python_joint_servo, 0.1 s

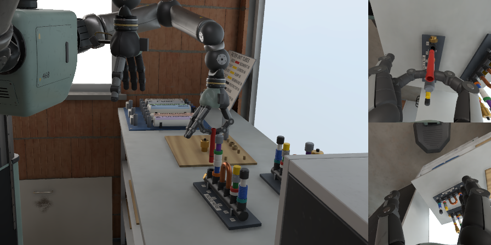R joints 141 25 -103 127 -68 43 105, 361 -66 360, 0 0 -100, 0 100 0, 126, tips 0 -75 145, 23 74 147, 0 74 147, -23 74 147. L joints 111 39 -114 99 -69 17 -1, 560 192 186, 2 -15 -99, 88 48 -5, 9, tips 0 15 129, 23 -78 145, 0 -12 130, -23 -89 140. Torso joints 801. Base. Camera 711 -1074 573, -18 95 -27, 98 20 4
right.servo_j([2.467, 0.438, -1.795, 2.209, -1.192, 0.744, 1.825])
right.gripper.move(0.126)
right.move_thumb(0.000, -0.075, 0.145)
right.move_index(0.023, 0.074, 0.147)
right.move_middle(0.000, 0.074, 0.147)
right.move_ring(-0.023, 0.074, 0.147)
left.servo_j([1.932, 0.684, -1.989, 1.720, -1.196, 0.303, -0.019])
left.gripper.move(0.009)
left.move_thumb(0.000, 0.015, 0.129)
left.move_index(0.023, -0.078, 0.145)
left.move_middle(0.000, -0.012, 0.130)
left.move_ring(-0.023, -0.089, 0.140)
torso.move(0.801)
base.move(0.000, 0.000, 0.000)

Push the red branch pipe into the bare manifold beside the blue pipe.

left.servo_j([1.929, 0.681, -1.992, 1.719, -1.195, 0.299, -0.019])
left.gripper.move(0.000)
left.move_thumb(0.000, -0.005, 0.115)
left.move_middle(0.000, 0.019, 0.105)
left.move_ring(-0.023, -0.090, 0.140)
